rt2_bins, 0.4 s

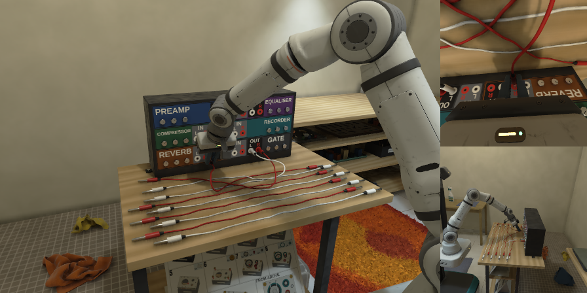R 662 278 60, 54 5 -84, -7 100 1, 12. Base. Camera -156 487 422, 90 -27 -35, -29 -96 -1

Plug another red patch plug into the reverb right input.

0 145 129 129 128 128 128 255 128 128 128
